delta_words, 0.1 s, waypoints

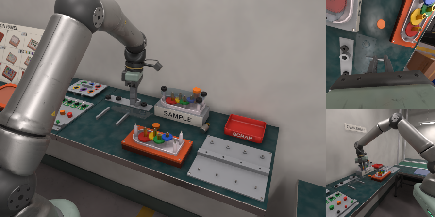R -113 504 851, -8 98 -17, -8 -17 -98, 18. Base. Camera 601, 0 54 84, 100 0 0

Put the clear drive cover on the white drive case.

R left 28 down 21 away 35 tipnear 4 cw 14 tipright 2 B500500500
